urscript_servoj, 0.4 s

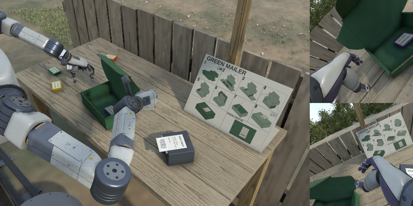R joints 52 64 -67 120 26 -34 121, 573 -155 197, 31 79 -53, 93 -37 0, 32, tips 15 23 125, 23 70 125, 6 70 125, -10 40 66, -21 38 59. L joints 88 70 -108 129 42 -55 66, 470 247 105, 0 0 -100, -98 17 0, 75, tips 15 -2 124, 23 -92 125, 6 -91 125, -10 -40 66, -22 -39 60. Torso joints 699. Base. Camera 28 -958 956, 46 61 -64, 80 -61 -1
servoj([0.9139, 1.1178, -1.1653, 2.0993, 0.4489, -0.6019, 2.1110]) # right
rq_move(170) # right
set_thumb([0.015, 0.023, 0.125]) # right
set_index([0.023, 0.070, 0.125]) # right
set_middle([0.006, 0.070, 0.125]) # right
set_ring([-0.010, 0.040, 0.066]) # right
set_little([-0.021, 0.038, 0.059]) # right
servoj([1.5293, 1.2254, -1.8844, 2.2525, 0.7253, -0.9587, 1.1525]) # left
rq_move(57) # left
set_thumb([0.015, -0.002, 0.124]) # left
set_index([0.023, -0.092, 0.125]) # left
set_middle([0.006, -0.091, 0.125]) # left
set_ring([-0.010, -0.040, 0.066]) # left
set_little([-0.022, -0.039, 0.060]) # left
set_torso([0.699])
set_base([0.000, 0.000, 0.0000])

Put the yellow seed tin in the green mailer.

servoj([0.9176, 1.1188, -1.1656, 2.1010, 0.4539, -0.6049, 2.1090]) # right
set_middle([0.006, 0.071, 0.125]) # right
set_ring([-0.010, 0.040, 0.067]) # right
set_little([-0.021, 0.039, 0.059]) # right
servoj([1.5228, 1.5724, -1.9265, 2.2858, 0.8322, -0.7461, 0.7907]) # left
set_middle([0.006, -0.092, 0.125]) # left
set_little([-0.021, -0.039, 0.060]) # left
set_torso([0.698])
set_base([0.000, 0.000, 0.0001])
